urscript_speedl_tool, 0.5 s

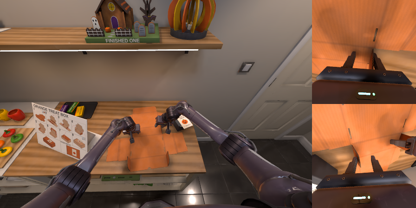R 24 709 469, -34 92 21, -94 -32 -12, 42. L -162 769 445, -1 96 26, -99 3 -14, 51. Base. Head -7 46. Camera 785, 0 72 69, 100 0 0

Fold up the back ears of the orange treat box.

speedl(in_tool([0.029, 0.042, 0.113, 0.13, -0.01, -0.04]), a=5) # right
rq_move(173) # right
speedl(in_tool([0.001, 0.000, 0.001, 0.00, 0.00, 0.00]), a=5) # left
rq_move(140) # left
set_base([0.000, 0.000, 0.000])
set_head([0.00, 0.00])
